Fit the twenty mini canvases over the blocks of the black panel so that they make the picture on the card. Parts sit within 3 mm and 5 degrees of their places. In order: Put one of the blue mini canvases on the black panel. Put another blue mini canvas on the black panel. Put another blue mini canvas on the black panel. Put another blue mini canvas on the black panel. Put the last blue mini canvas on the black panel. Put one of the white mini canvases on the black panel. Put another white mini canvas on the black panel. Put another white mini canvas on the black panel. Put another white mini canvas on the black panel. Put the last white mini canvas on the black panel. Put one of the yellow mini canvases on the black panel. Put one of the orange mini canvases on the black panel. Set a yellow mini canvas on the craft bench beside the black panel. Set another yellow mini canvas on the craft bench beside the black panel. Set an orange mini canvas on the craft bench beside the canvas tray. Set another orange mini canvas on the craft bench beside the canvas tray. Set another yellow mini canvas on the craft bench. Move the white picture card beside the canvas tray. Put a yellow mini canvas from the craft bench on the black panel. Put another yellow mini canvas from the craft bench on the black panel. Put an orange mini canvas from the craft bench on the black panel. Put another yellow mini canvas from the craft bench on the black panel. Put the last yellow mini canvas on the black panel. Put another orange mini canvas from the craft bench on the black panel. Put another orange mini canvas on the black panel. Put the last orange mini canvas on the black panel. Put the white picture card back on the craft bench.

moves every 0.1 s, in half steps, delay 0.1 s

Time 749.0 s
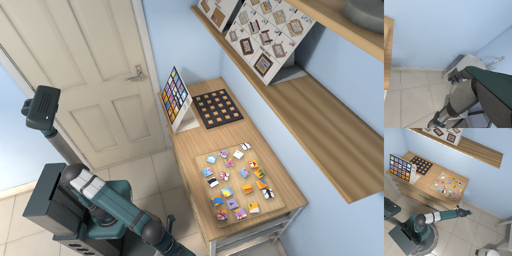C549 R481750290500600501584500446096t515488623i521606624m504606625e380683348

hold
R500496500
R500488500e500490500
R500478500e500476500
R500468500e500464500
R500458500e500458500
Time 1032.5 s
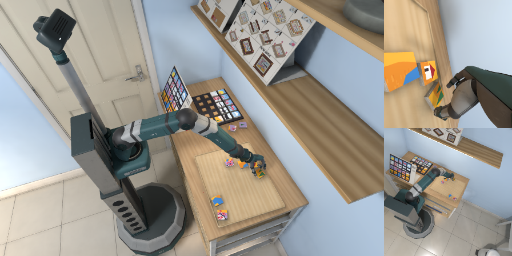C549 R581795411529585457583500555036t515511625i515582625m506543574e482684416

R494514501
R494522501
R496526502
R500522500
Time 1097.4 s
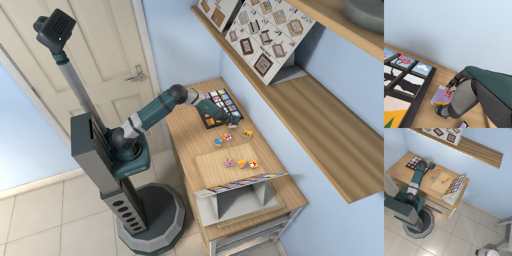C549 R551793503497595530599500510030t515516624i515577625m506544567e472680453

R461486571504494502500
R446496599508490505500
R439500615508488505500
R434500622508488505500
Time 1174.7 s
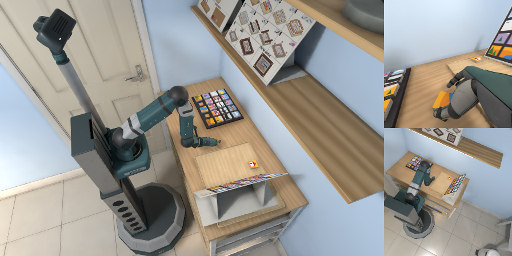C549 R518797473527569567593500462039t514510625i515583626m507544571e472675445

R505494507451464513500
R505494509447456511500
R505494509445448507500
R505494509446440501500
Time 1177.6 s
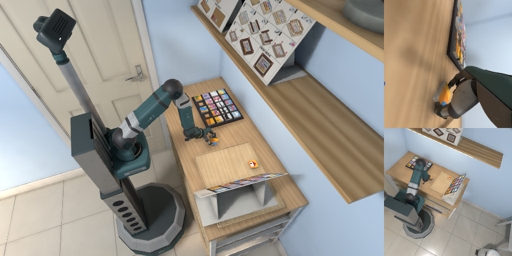C549 R518802474556580476539500592030t515515624i515576625m507544573e467671452

R500500504503506508500t500506500i501495500m500500497
R501498508510514519500m500500497
R503496514517526530500m500500497
R504494518523538538500
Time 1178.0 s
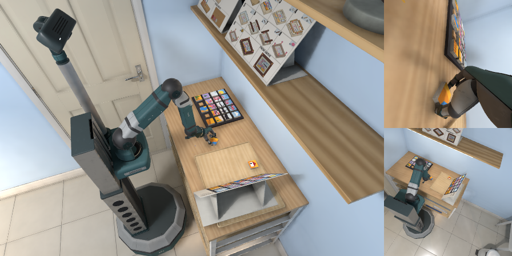C549 R517802475547585477546500589030t515515625i515576626m507544569e466670451

R504494520528548541500m500500498
R504496520532554539500
R504496520537560536500
R502498518541564532500
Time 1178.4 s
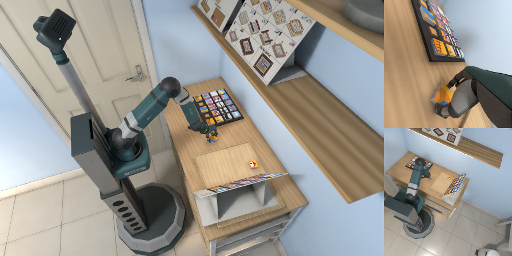C549 R517802480514598486573499568030t515515625i515576626m507544567e464667450

R501500514544566526500
R499500514546566520500
R497502514549564515500
R493504513551558511500
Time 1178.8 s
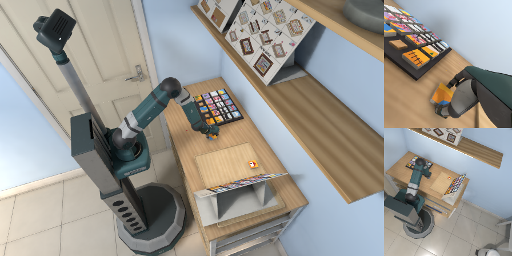C549 R516802484496599516596500527030t515515625i515576626m507544567e465667450

R491506513552552505500
R493504513550544501500
R493504513546536498500
R493504511538526498500
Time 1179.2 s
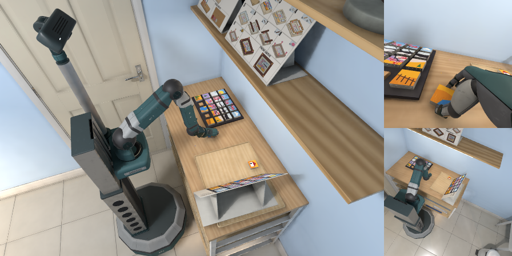C549 R515802488504587549600500492030t515515625i515576626m507544567e467671452

R493504505524516496500
R498488504512508497500
R500462502
R499444506
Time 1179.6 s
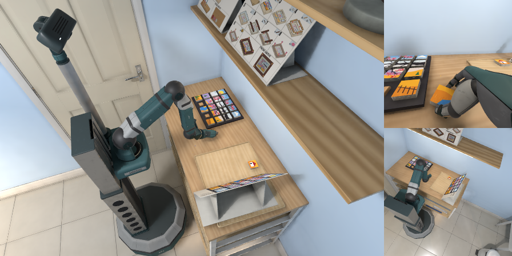C549 R515800490512578562598500482030t515515625i515576626m507544567e468675454

R497444512500498500500
R493460535498492502500t502505499
R487480571496484502500
R482492605494476503500
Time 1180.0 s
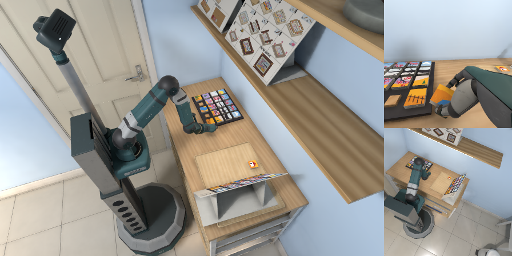C549 R514791495509578562599501485030t516515625i515576626m507544567e463666452

R478498627492472503500
R475498636492470503500
R471498640492470503500
R470498644492470501500
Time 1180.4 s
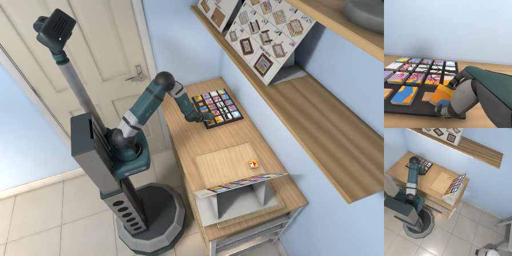C549 R509790520495582557600502505030t516515624i515576626m507544567e457667462

R471498642492472501500
R473502638492474501500
R474508632492476501500t499505500
R478514606494482501500
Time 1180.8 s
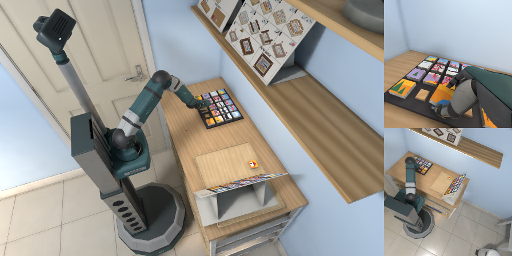C549 R503791548484585550597504523030t516515624i515576626m507544567e452673473

R485520571496488500500
R493520535
R497512514500498500500
R500504504
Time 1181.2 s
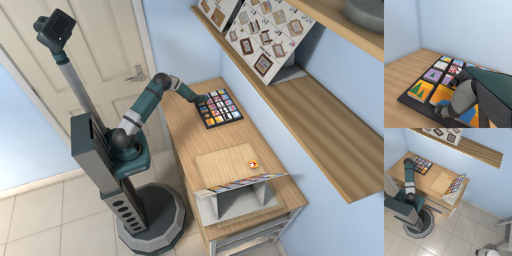C549 R500795561480587546595505531030t515515625i515576626m507544567e450681480

hold
hold
hold
R502504496
R507510495
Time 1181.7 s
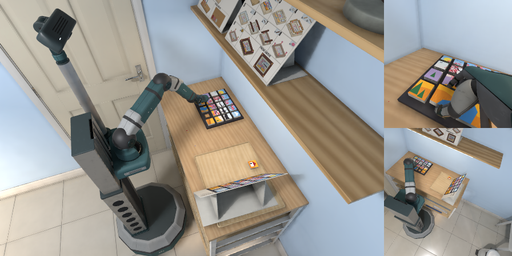C549 R500795561480587546595506531030t515515625i515576626m507544567e450682480

R507512495
R502510498
R498508500504500498500
R496508502506500497500
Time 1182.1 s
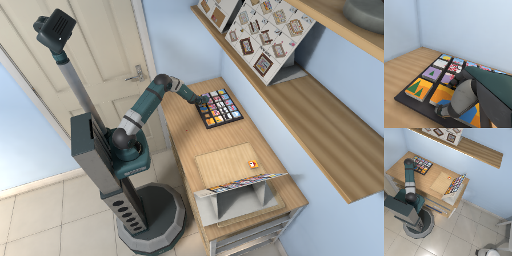C549 R501797561481587546595505530030t515515625i515576626m507544567e451683480

R496510502506500497500
R498508500504500496500
R498506498504500496500
R498504498504500496500
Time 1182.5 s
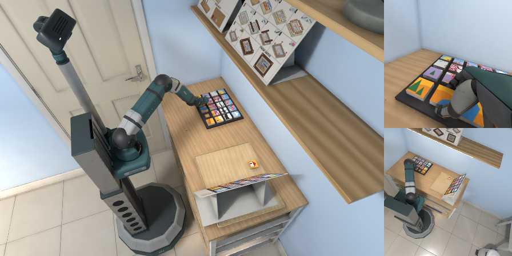C549 R500799561483585549595502531030t516515625i515576626m507544567e451685481

R500504500
hold
hold
R498502500t500503500i500497500
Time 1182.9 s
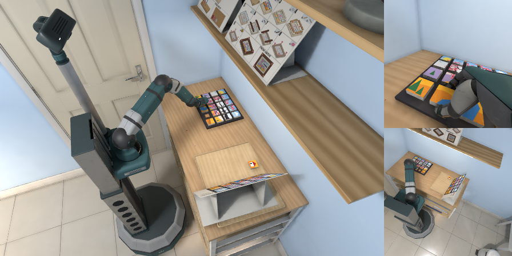C549 R500799561484585551595500531030t516515625i515576626m507544567e451685481

R496502500t500499500i500499500
Rt500497500i500502500
R498502498t500495500i500504500
R501500492
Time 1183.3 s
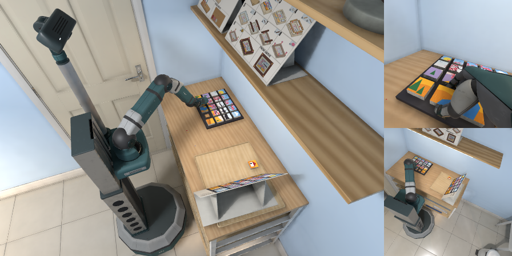C549 R500799561484585551595500531032t516514625i515578626m507544567e451685481

R503496484500502500500
R509486471500504500500t499498500
R512476459500506500500t499500500
R514462457500506500500i500501500m500500503
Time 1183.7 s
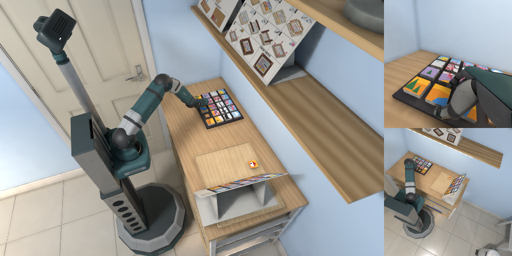C549 R501797557485585551596500529037t516510625i515581626m507544567e451683480

R514458461500506500500i500502500m500500505
R516470461498504500500m500500506
R522488454494504499500
R541496430488504499500m499500503
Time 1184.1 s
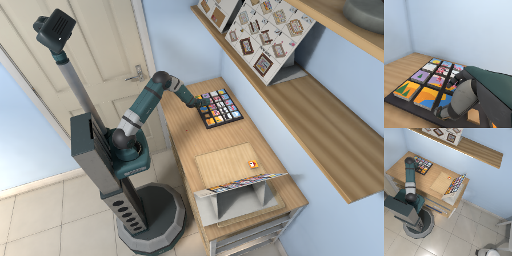C549 R504790548487585551597499525037t515511625i515582626m507543572e451675474

R555498405484506497500
R567496388482506496500
R569498382480506496500
R570498380478504496500
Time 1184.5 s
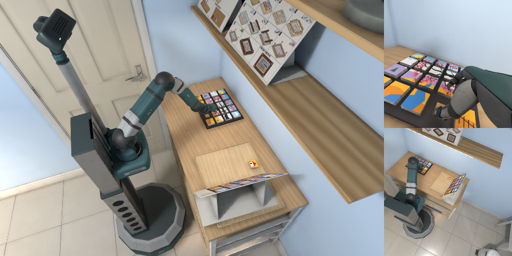C549 R515790528491590542598500521037t515511625i515583626m506543574e456671467

R572500378478504496500
R572498376480504496500
R572500376480504496500
R572500378478502496500
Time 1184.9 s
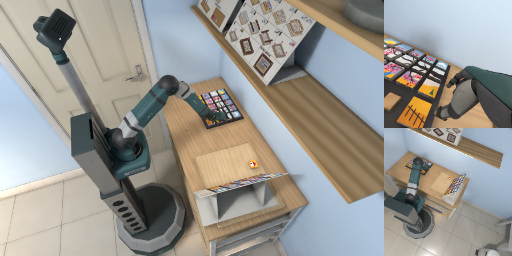C549 R530790504495596529598500518037t515511625i515583626m506543574e462668456

R574498378478500496500
R572498376478500496500
R572498376480500496500
R572500376480498496500
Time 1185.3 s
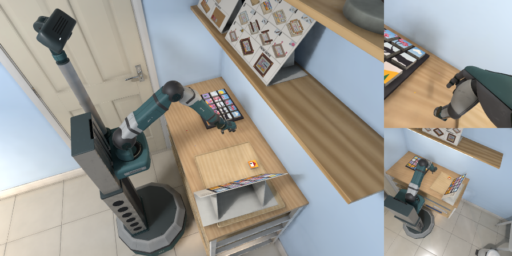C549 R544790479497599515598500518037t515511625i515583626m506543574e468668444

R572500376480498496500
R570500376480496496500
R570500376478496496500
R570500376478494496500
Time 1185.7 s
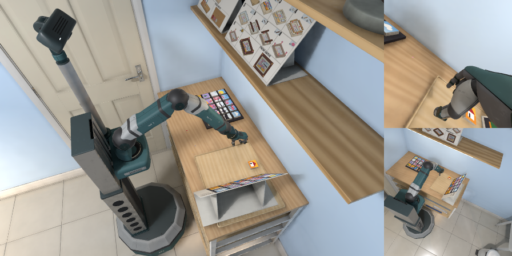C549 R559790454500600501598500520037t515511625i515583626m506543574e473671434

R568502380480494494500
R558512395482496494500
R546522416486496497500
R529522448
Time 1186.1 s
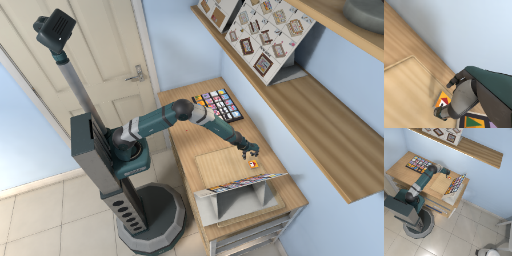C549 R572792431503599488597500524037t515511625i515583626m506543574e479677424

R512516475496498498500
R503508492
hold
hold
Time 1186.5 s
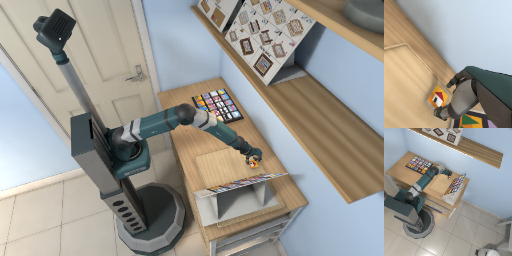C549 R574795426504599485597500525037t515511625i515583626m506543574e481682421

hold
R500510500
R500522500
R500530500
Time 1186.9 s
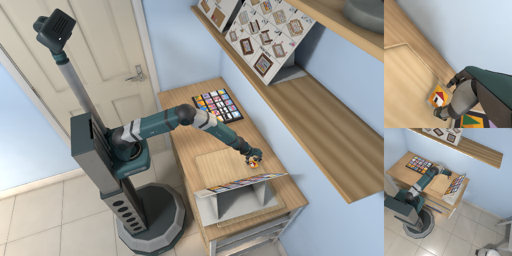C549 R574796426504599485597500525037t515511625i515583626m506543574e481682421

R500528500
R500518500
hold
hold
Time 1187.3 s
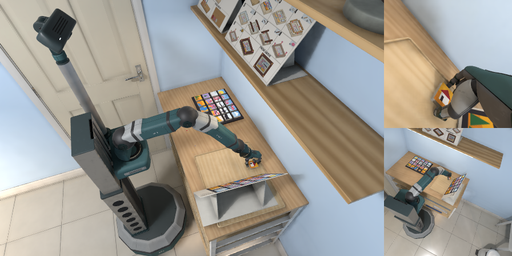C549 R575801426504599485597500525037t515511625i515583626m506543574e483686421

hold
Rt500509500i500491500
Rt500504500i500497500m500500499
Ri500497500m501500500
Ri500497499
Rt500505499i500492499m500500499
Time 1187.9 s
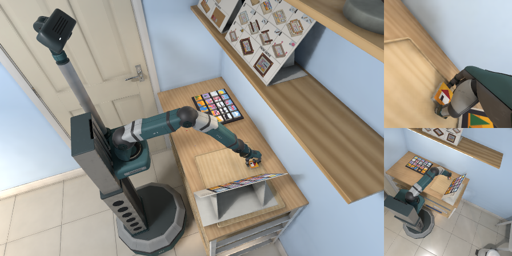C549 R575801426504599485597500525031t515515625i515579626m506543574e483686421

Rm500500497
R498500502504506500500
R498500504510514503500t501506500m500500497
R493498507522528504500m500500497
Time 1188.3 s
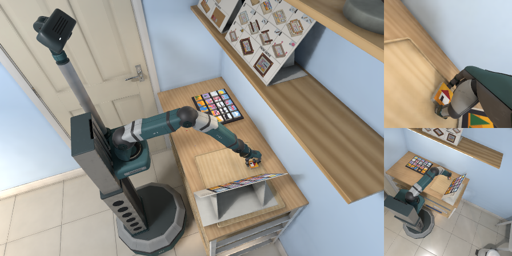C549 R574801427504599486597500523030t515515624i515576625m506543572e483686421

R489498513534544503500t500506500m500500497
R484500517544556500500
R480502518549560497500m500500498
R478502520549560491500
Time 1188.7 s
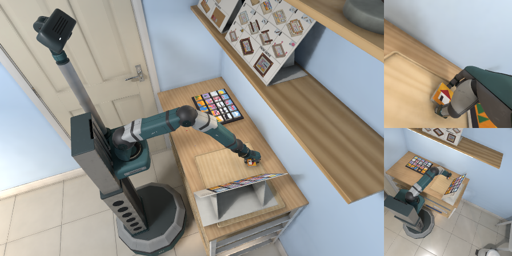C549 R572801430501600507600500495030t515515625i515576625m506544568e482685421

R478502520547554486500
R480504518540542486500
R485504513529530487500
R491496509519516492500
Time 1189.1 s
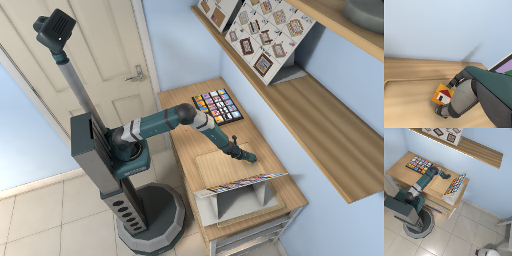C549 R569801435517592536591500459030t515515625i515576625m506544567e481682422

R496478504508508497500
R498460504
R497446506500498500500
R486452523498494500500
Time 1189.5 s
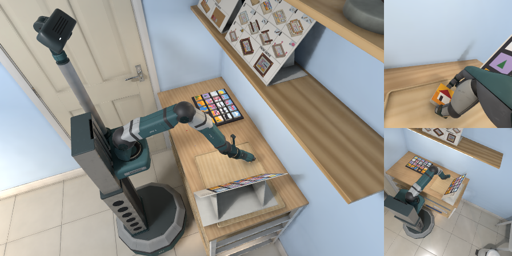C549 R568797436523588542587500451030t515515625i515576625m506544567e480679422

R471472550498488502500
R454492580498482504500
R440498605496476504500
R431500618496472504500
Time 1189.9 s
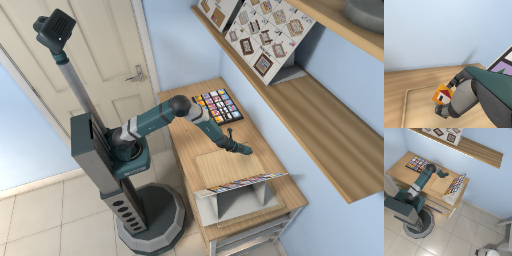C549 R562790445519588543591500458030t515515625i515576625m506544567e476672426

R428498624496472504500
R428500626495470506500
R428500626495470506500
R428500626496468504500
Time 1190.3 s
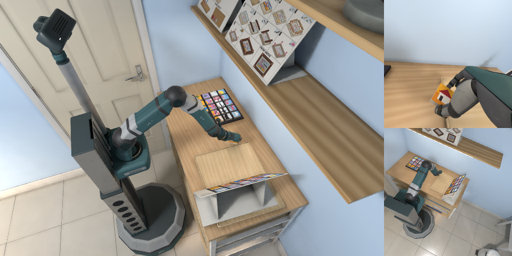C549 R547790469509590542597501477030t515515625i515576625m506544567e471668437

R426500628496468504500
R426498628496468504500
R426498628496468502500
R426500628494468501500
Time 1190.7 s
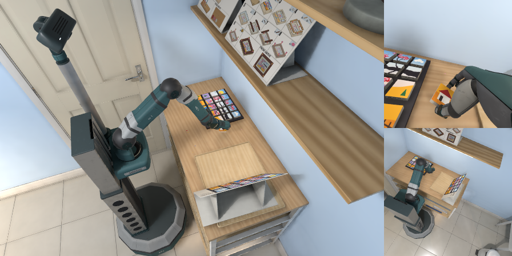C549 R532790494498592539600503498030t515515625i515576625m506544567e465667449

R426500628494468501500
R428504620494470501500
R436512608496472502500
R450520584498480500500
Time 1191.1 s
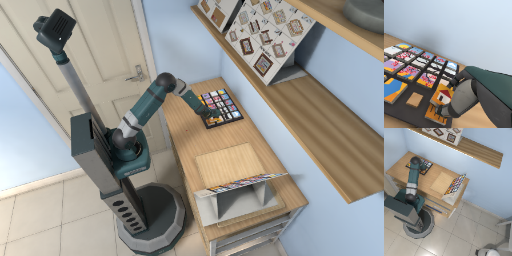C549 R517791518488594533598505521030t515515625i515576625m506544567e458668461

R469522551498488500500
R486516523500494500500
hold
R498502504
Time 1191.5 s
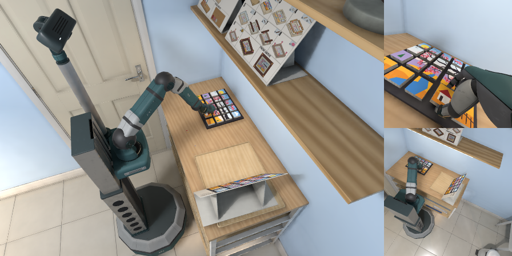C549 R510794530485594530595505531030t515515625i515576625m506544567e456672467

R498500502
hold
hold
R502504498
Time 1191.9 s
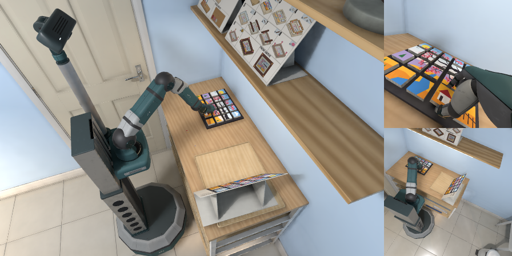C549 R510795530485594531595505531030t515515625i515576625m506544567e456672468

R504510498498498500500
R504512498
R502512498
R500508500502500498500
